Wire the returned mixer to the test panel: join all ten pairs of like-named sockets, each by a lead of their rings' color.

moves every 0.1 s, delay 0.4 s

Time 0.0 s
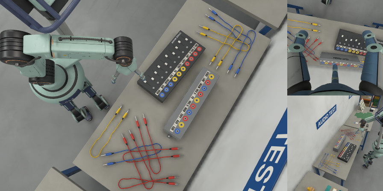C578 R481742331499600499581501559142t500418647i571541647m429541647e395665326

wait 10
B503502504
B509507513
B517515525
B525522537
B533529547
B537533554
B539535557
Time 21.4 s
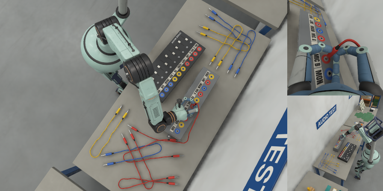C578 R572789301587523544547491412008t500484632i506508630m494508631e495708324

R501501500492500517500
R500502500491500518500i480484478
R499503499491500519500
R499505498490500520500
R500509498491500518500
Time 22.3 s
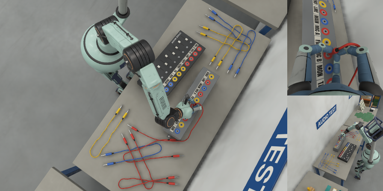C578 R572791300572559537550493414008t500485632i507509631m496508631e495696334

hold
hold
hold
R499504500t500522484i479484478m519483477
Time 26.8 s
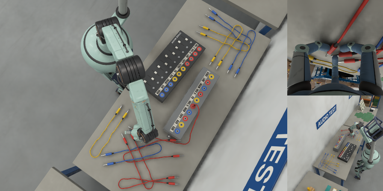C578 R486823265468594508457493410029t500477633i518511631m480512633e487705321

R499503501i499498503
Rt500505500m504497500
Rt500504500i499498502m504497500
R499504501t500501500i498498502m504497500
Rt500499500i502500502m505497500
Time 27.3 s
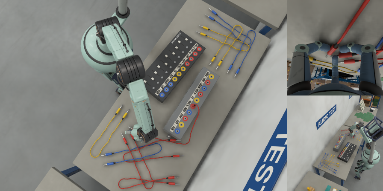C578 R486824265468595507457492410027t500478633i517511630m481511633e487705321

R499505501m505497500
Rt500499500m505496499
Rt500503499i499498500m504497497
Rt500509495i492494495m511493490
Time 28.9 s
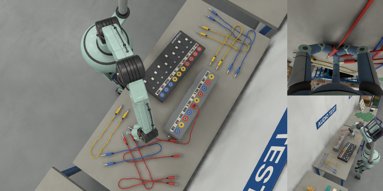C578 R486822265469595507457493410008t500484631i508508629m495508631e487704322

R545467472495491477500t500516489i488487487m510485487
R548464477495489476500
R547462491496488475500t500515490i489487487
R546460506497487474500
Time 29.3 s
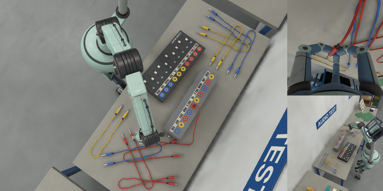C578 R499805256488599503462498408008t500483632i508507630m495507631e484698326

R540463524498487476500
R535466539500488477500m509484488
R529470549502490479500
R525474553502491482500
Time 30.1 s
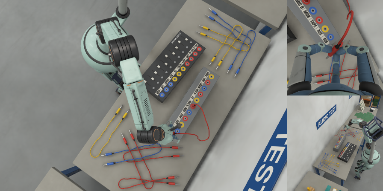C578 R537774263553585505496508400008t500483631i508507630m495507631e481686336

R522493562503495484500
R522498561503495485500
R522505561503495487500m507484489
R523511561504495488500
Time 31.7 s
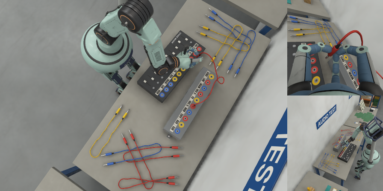C578 R576775368589531533533504406008t500483632i507507630m494507631e494675367

R498519502
hold
Rt500514492
hold
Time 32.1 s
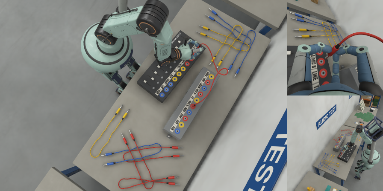C578 R581789383589529536538497408008t500483632i507507630m494506632e510685366

hold
hold
hold
hold
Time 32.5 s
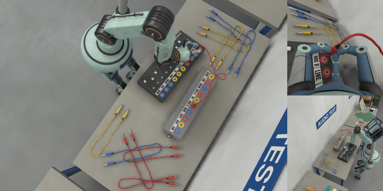C578 R580794384589528536538496408008t500483632i507507630m493506632e514690364

hold
hold
hold
R501502500498500500500
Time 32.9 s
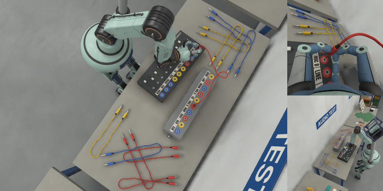C578 R580794384589528536539496408008t500483632i507507630m493506632e514690364

R502504501497500500500
R502505501497500500500
R502506501497500500500
R501506500
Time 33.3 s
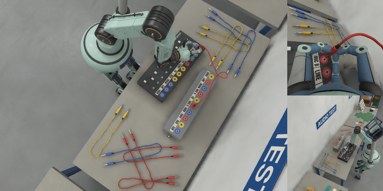C578 R580794384589528536539496408008t500483632i507507630m493506632e514690364

R500505500
R499505500
R500505500
R500506500
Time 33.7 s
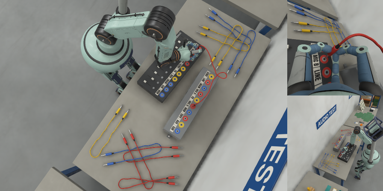C578 R581796384589530535539492408008t500483632i507507630m493506632e516691365

R500506500
R500505500
R500504500
Rt500514491
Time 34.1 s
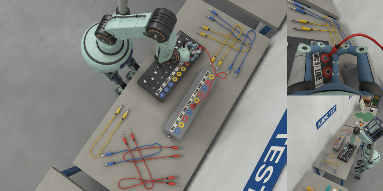C578 R581798384589530535538492408008t500483632i507507630m493506632e517693364

hold
hold
R500500500496500509500t501518488i494487491m503487493
R500501500493500519500t501519486i492486488m505486491
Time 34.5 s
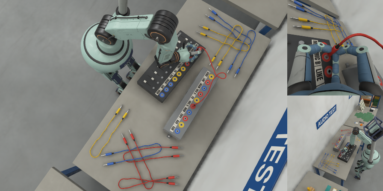C578 R581800384589530535539492408008t500483632i507507630m493506632e519695363

R499501501492500524500t501521485i491485487m507485489
R499504500492500524500t501521483i488484484m509483486
R499508499492500523500t501522482i486483482m511482483
R499513499492500521500i485483480m512481482
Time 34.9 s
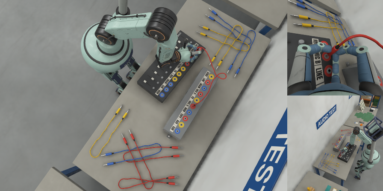C578 R581801384586539534539492408008t500483632i507507630m493506632e517692365

R499517499495500513500t501522482i481487480m513478479
R500518500498500505500t501522482i481489481m512477480
R500516501t500521485i481488480m519485477
hold
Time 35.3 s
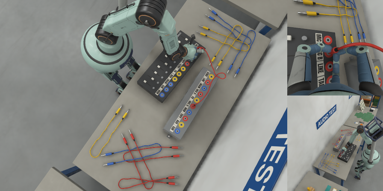C578 R581804384568568527542494409008t500483632i507506629m494507632e507681373

hold
hold
R500509500t500520486
R500511500
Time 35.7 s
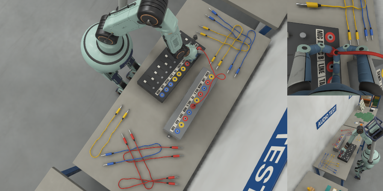C578 R581808384563574525542495410007t500484631i508506629m496507630e508681375

R500511500
hold
R500511500500500500500
hold
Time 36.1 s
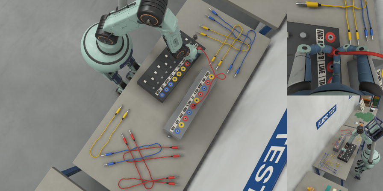C578 R581808384562574525542494410007t500484631i508506629m497507630e508681375

hold
R500512500t500522485i479486479m519484477
R500513500
hold
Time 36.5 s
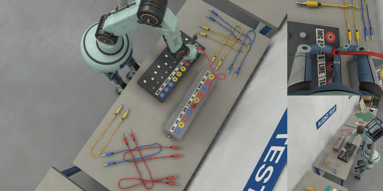C578 R581808384562574524542494410007t500484631i508506629m497507630e508681375

hold
R500506500t500512493i488492491m510491490
R499501500t500500499i499500500m499500500
R499500500t500498500i501501500m498501500
R498499499t500496500i503501500m496502500
R494491498t500491501i509503501m487505500
R491481497i511504501m484505501
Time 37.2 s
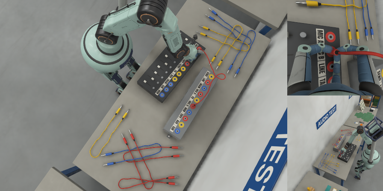C578 R581808384562575524542494410008t500484632i508507630m497508630e508681375

R488475496t500498501i511503502m488502502
R488475496i509503501
R490478496i506502501m498499501
R492482497
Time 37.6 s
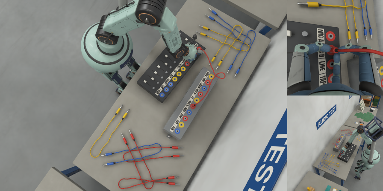C578 R579805383562574524542494410022t500477632i514510631m489511630e506680375

R495491499i498499501
R499498500i496499501
Ri496498500
hold
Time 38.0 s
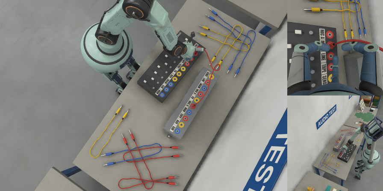C578 R574795381563574524542494410034t500476633i524513632m480512632e495673377

hold
hold
hold
hold
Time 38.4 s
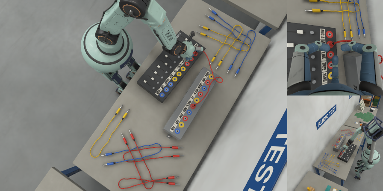C578 R574793381562574524542494410031t500477633i521512633m480512632e492672378

hold
hold
hold
hold
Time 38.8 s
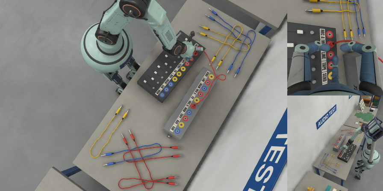C578 R574793381562574524542494410031t500477633i520511633m480512632e492672378

hold
hold
hold
hold
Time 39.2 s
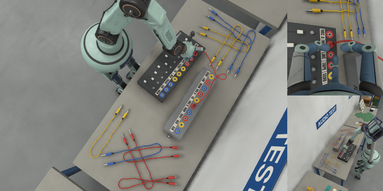C578 R574793381562574524542494410031t500477633i520511633m480512632e492672378

hold
hold
hold
hold
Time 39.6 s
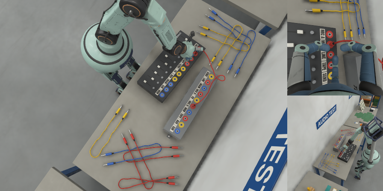C578 R574793381562574524542494410031t500477633i520511633m480512632e492672378

hold
hold
hold
R500487500501500500500
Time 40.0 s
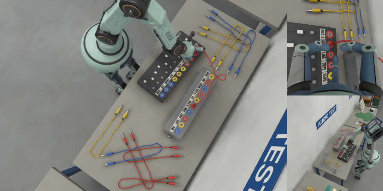C578 R574793381562574524542494410031t500477633i520511633m480512632e492672378

R499473500503501500500
R492466493504505502500
R485466483506509505500
R474477470509516509500
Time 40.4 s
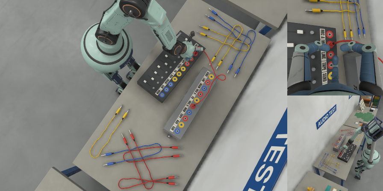C578 R574793381562574525542494410031t500477633i520511633m480512632e492672378

R464492461511522512500
R459503458513526512500
R459510461514527512500
R459512463514527512500
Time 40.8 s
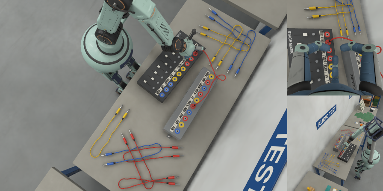C578 R569779376561575524533503406031t500477633i520511633m480512632e479666381

R458513463513527513500
R459513464513527512500
R459513465513528512500
R460512466512528511500
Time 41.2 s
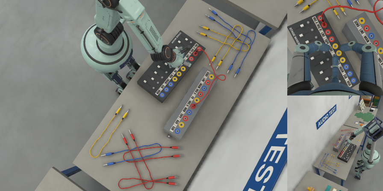C578 R552780358555582517493524403031t500477633i520511633m480512632e471664382

R461512466512528511500
R460512465512529511500
R460511466512528511500
R459511465512529511500
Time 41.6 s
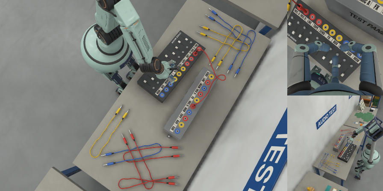C578 R534785343546588513451537421031t500477633i520511633m480512632e470664380

R459512465511529511500
R458513465511529511500
R457512464511529511500
R454513463510529512500
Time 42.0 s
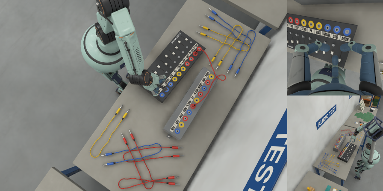C578 R516790328537592511419538456031t500477633i520511633m480512632e471666374

R454513464509528512500
R453516464509528512500
R454519466508527512500
R459524471506524511500
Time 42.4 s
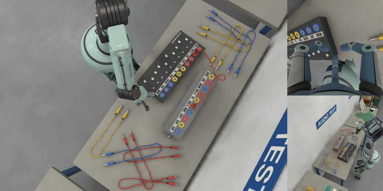C578 R497795312527595513404527501031t500477633i520511633m480512632e472669362

R469528479504518509500
R482528488502511505500
R491524495501505503500
R497514498
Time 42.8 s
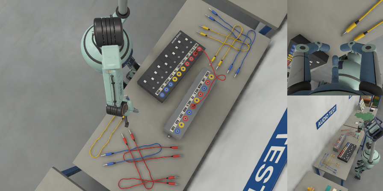C578 R477802297516597516410508542031t500477633i520511633m480512632e468675347

R500505500
hold
R500500500
R499501499
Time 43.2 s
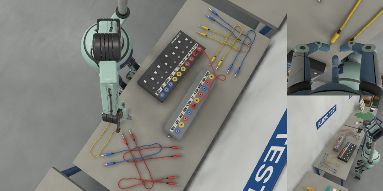C578 R470812292511598518416500555031t500477633i520511633m480512632e466683336

R498507497
R496514495501500499500
R496519496
R497521497
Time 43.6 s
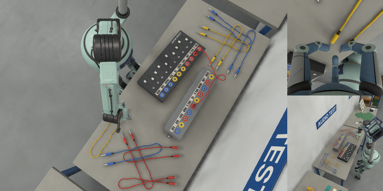C578 R470813292511598518416500554031t500477633i520511633m480512632e466683335

R499518499
R500513500
R501506500
R500503500
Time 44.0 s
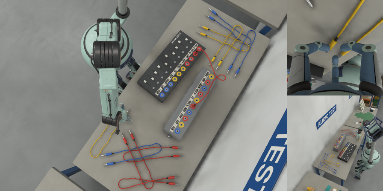C578 R468819290512597519416500554031t500477633i520511633m480512632e466687330

hold
Ri501501502
Rt500504500i498499502m504497500
Rt500505500
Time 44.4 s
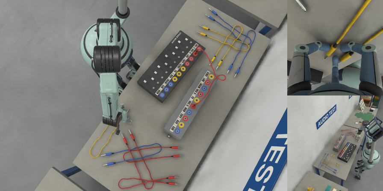C578 R468823290512598518416500554030t500477633i519511631m480512632e466690327

R501502501i497498501
Rt500504500i497498501m504498500
Rt500504500i497498501m504498500
Rt500499499m504498500
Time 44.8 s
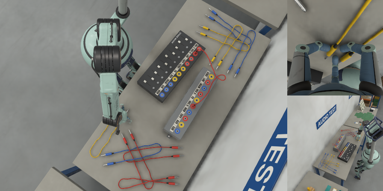C578 R468824290512598518416500554026t500479633i517510631m482511632e466690327

Rt500498500i502501502m504497500
Rt500501499i501500501m500499499
Rt500508496i494496496m506496495
Rt500514492i486491490m513492489
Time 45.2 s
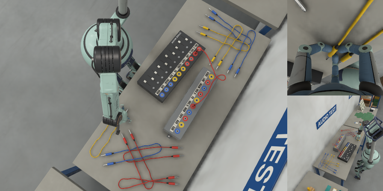C578 R468824290512598518416500554018t500483633i514508631m486509633e466690327

R500501500t500517489i482489485m518489484
R500501500t500514491i487490489m512490489
R500502500t500513492i492489492m506489492
Ri493489492
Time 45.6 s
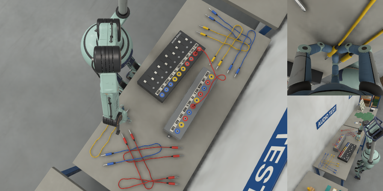C578 R468824290512598518416500554014t500483632i512508631m489508631e466690327

Rt500513492i492488491m507488492
Rt500515490i491487489m508487490
Rm508486490
Rt500514491i491486489
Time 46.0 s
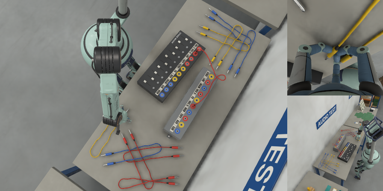C578 R468824290512598518416500554009t500484631i507508629m494508629e466691327

Rm507486490
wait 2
R502486499500499499500
R505469498500497498500
R512455497499492494500
R521451496498485490500t500515490m506486490
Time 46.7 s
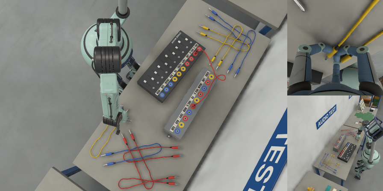C578 R468824290512598518416500554009t500484631i507508629m495508630e466691327

R529459495497479486500
R534470494495475483500i492485489m505485491
R534478492493475482500
R534481492492475481500
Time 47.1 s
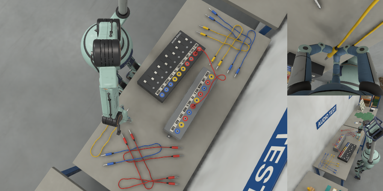C578 R471813289515597518413504549008t500484631i507508629m495508630e466685333

R534482493490475481500
R534482493488476481500
R533482492488477481500i493485489m504485492
R533481492487477480500
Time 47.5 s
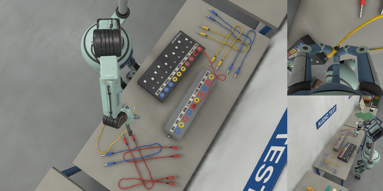C578 R485798287530593519405528516008t500484631i507508629m494508630e467680339

R533482492485478481500
R533482493484478481500
R533483493484479481500m502485493
R532484492483480480500
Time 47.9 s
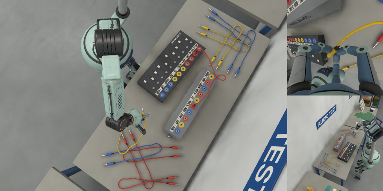C578 R501790284549585520418552476008t500484631i507508629m494508630e469681339

R532485493482481480500
R531486493481482481500i494484489
R531487493480483480500
R531489493480484480500
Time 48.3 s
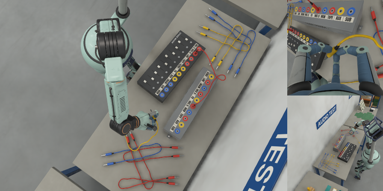C578 R516781281565573521449562440008t500483631i507507629m494507630e470683337

R531491492479485480500
R531493492479486479500t500516489m501485493
R531497493478487479500
R529503493478489480500
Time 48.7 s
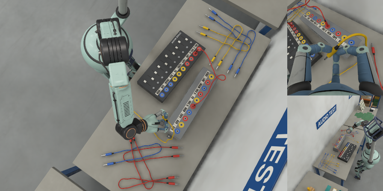C578 R530775278578558523487551415008t500483631i507507629m494507630e473687333

R526515494480491481500
R520527495484494485500
R512530497490497491500
R505525500496499496500
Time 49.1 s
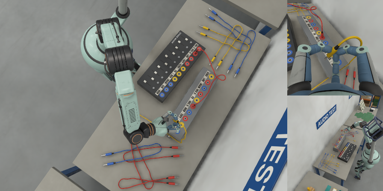C578 R545771275588539526519521404008t500483631i507507629m494507631e477694327

R501514501
hold
hold
hold
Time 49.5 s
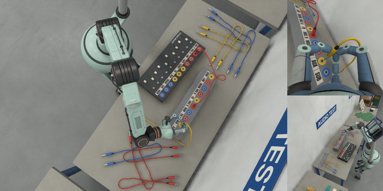C578 R554780273593525528531493405008t500483631i507507629m493506631e482706319

hold
hold
R500501500499500500500
R501503500499500499500
